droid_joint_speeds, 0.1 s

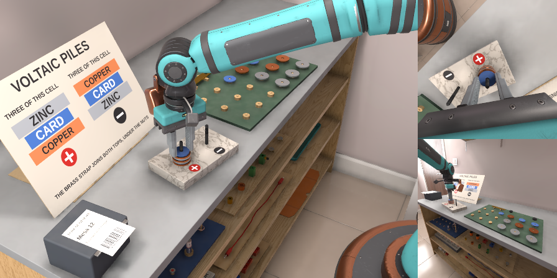R joints -43 9 101 0 70 51, 553 461 65, 0 0 -100, 14 99 0, 34. Camera -182 1039 775, 60 -54 -59, -67 -75 1

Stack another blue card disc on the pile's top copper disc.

[0.00, 0.00, 0.00, 0.00, 0.00, 0.00, 0.47]
